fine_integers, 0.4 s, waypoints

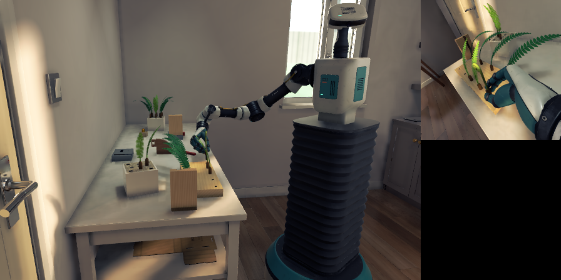R 515 -367 861, 3 76 -65, 100 -5 0, 8, tips 15 34 124, 24 57 125, 6 57 125, -10 43 56, -22 42 51. Base. Camera 1358 677 1269, -62 -74 -26, -77 64 1
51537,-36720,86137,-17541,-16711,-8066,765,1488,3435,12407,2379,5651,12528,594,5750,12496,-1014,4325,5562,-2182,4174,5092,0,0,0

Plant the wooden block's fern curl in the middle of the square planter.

58250,-38459,99148,-17786,-16704,-8403,0,1595,4697,11999,2205,4993,12337,570,5215,12271,-1028,4357,5540,-2135,4157,5135,16,-7,-3
